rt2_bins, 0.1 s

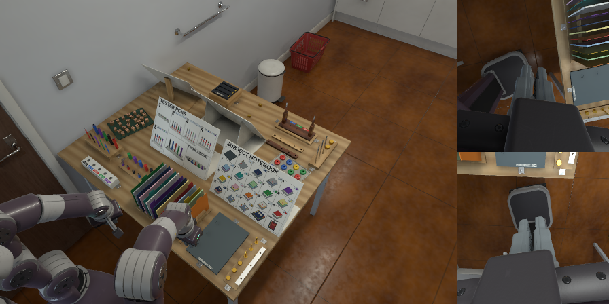R 340 -100 391, 9 1 -100, 0 -100 -1, 9. L 292 192 393, 17 24 -95, 82 -57 1, 8. Base. Camera -8 -444 1420, 56 30 -77, 44 -90 -3

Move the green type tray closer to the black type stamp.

0 128 128 128 128 128 128 230 128 128 128 128 128 128 231 136 143 128
